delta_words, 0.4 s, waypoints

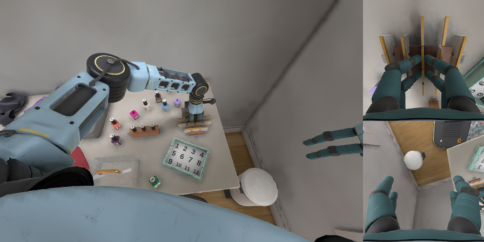R 389 350 114, 0 100 0, -97 0 23, 112, tips 19 -66 131, 19 66 131, -19 66 131, -19 -66 131. L 52 603 397, 0 100 0, 10 0 -100, 2, tips 19 8 131, 19 -11 131, -19 -11 131, -19 11 131. Base. Camera 645, -2 85 53, 100 2 0

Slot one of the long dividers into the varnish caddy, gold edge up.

R down 1 tipaway 0t500500500i500500500m500500500r500500500 L up 4 close 2t500491498i500510497m500510497r500490497 B500500500
